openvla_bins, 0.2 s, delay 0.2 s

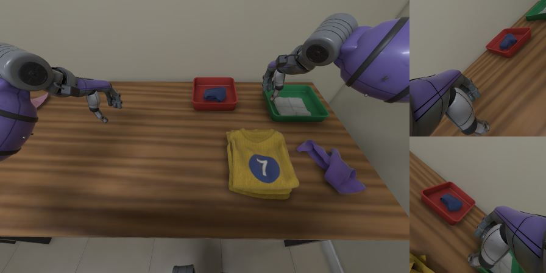R 216 -147 528, 0 62 78, -12 -78 62, 35, tips 15 22 124, 21 72 125, 4 72 125, -13 73 122. L -294 -78 498, -1 62 78, -25 76 -60, 50, tips 15 -15 124, 21 -79 125, 4 -79 126, -13 -79 122. Base. Head 0 52. Camera 506, 0 -62 -78

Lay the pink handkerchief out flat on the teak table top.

128 128 128 128 128 128 94 128 128 128 128 128 128 128 128 128 128 128 128 128 128 128 128 128 128 133 128 128 128 128 128 128 128 128 128 128 128 128 128 155 128 128 128
